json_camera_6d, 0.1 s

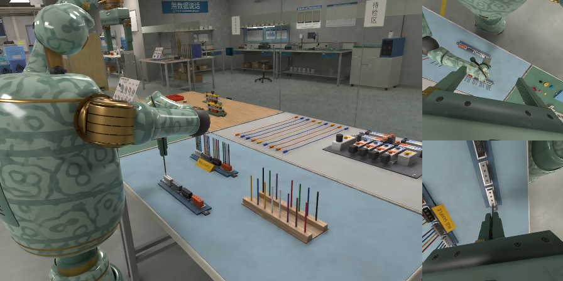R -195 50 1254, 6 94 34, -81 25 -52, 4. L -316 -322 1056, 6 94 34, -75 -18 63, 110. Base. Camera 1405, -6 -94 -34
{"right": {"position": [-0.195, 0.050, 1.254], "rotation": [0.576, 0.246, -0.779, -0.815, 0.248, -0.524], "gripper": 0.004}, "left": {"position": [-0.316, -0.322, 1.056], "rotation": [-0.657, 0.291, -0.695, -0.751, -0.180, 0.635], "gripper": 0.110}, "base": [0.000, 0.000, 0.000]}

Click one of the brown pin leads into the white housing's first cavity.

{"right": {"position": [-0.195, 0.057, 1.257], "rotation": [0.576, 0.246, -0.779, -0.815, 0.248, -0.524], "gripper": 0.000}, "left": {"position": [-0.316, -0.322, 1.056], "rotation": [-0.657, 0.291, -0.695, -0.751, -0.180, 0.635], "gripper": 0.110}, "base": [0.000, 0.000, 0.000]}
